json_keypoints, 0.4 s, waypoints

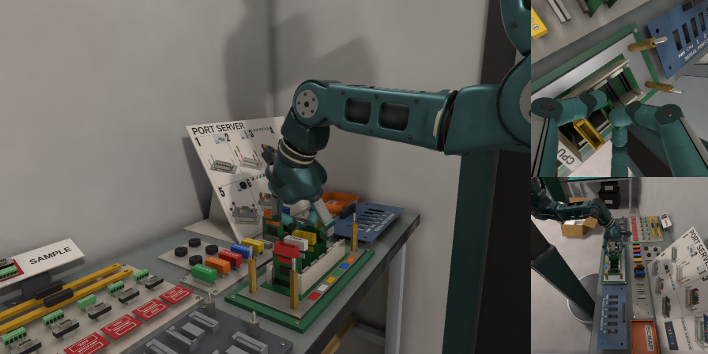R 116 -259 93, -43 -26 -87, -84 46 28, 23, tips 0 -26 152, -3 -2 138, -27 16 152. Base. Camera 415 270 320, -35 -91 -22, -93 37 -3
{"arm": {"points": [167.3, -228.0, 197.0, 134.2, -268.9, 87.0, 97.8, -248.9, 99.0], "thumb": [0.0, -25.6, 151.6], "index": [-2.6, -1.5, 138.3], "middle": [-27.1, 15.6, 152.0]}, "base": [0.0, 0.0, 0.000]}

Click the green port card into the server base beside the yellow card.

{"arm": {"points": [167.0, -227.4, 197.3, 127.4, -264.2, 89.2, 103.7, -251.0, 97.1], "thumb": [0.0, -2.5, 140.5], "index": [-2.1, -1.3, 138.9], "middle": [3.3, -2.3, 135.5]}}
